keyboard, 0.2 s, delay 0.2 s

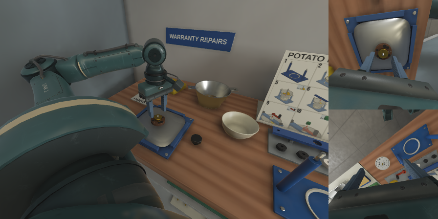R 478 134 -65, 0 100 0, -58 0 82, 110. L -25 307 391, 1 100 1, -78 1 -63, 48. Base. Head 55 38. Camera 1189, 0 61 79, 100 0 0

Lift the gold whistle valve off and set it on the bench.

L> f11 s1 x8
